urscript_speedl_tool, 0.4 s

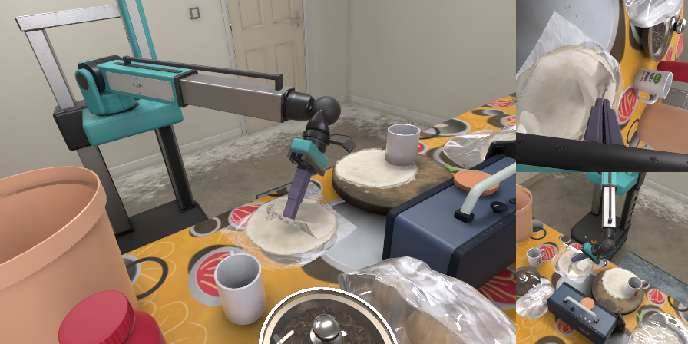R 20 452 577, -43 69 -57, -42 -72 -55, 2. Camera 1246, -6 50 87, 99 12 0

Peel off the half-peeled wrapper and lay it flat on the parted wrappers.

speedl(in_tool([0.002, -0.002, 0.001, 0.63, -0.03, 0.03]), a=5)
rq_move(255)
